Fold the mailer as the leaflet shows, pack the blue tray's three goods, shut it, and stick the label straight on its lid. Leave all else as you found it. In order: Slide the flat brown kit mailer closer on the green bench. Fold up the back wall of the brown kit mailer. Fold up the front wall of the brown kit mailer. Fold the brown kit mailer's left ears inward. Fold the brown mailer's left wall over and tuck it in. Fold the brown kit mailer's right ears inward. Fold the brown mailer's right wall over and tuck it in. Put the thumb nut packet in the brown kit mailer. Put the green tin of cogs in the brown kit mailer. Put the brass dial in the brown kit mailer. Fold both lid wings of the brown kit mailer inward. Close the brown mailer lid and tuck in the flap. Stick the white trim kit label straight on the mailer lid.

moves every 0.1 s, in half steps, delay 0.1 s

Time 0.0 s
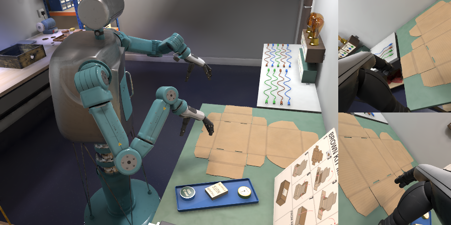C531 R514676488500600500600500504096t515488623i521606624m504606625e449669442 L525658579500600500400500496096t515512623i521394624m504394625e470635640

hold
B501503496
B502512486
B504524473
B506536461
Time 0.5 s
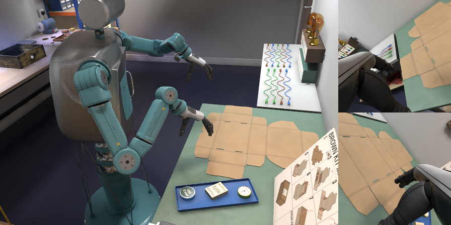C531 R514676487500600500600500501096t515488623i521606624m504606625e448669444 L527658579500600500400500499096t515512623i521394624m504394625e472635641

B509546450
B511553441
B512558436
B513560433
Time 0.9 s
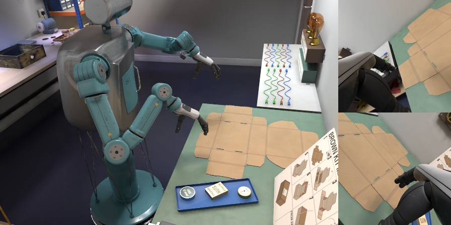C531 R509676492500600500599500484096t515488623i521606624m504606625e438669458 L537658580500600500401500515096t515512623i521394624m504394625e491635649

B513560432
B513558434
B512554440
B510547447
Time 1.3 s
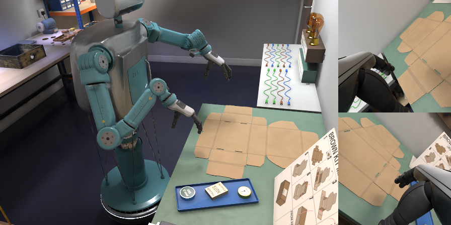C531 R505676498500600500593500464096t515488623i521606624m504606625e428669479 L550658578500600500407500535096t515512623i521394624m504394625e520635655

B507538457
B505527469
B503516481
hold
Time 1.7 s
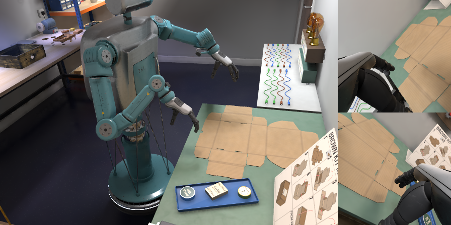C531 R503676502500600500588500453096t515488623i521606624m504606625e424669494 L558658576500600500411500547096t515512623i521394624m504394625e539635656

hold
hold
hold
hold
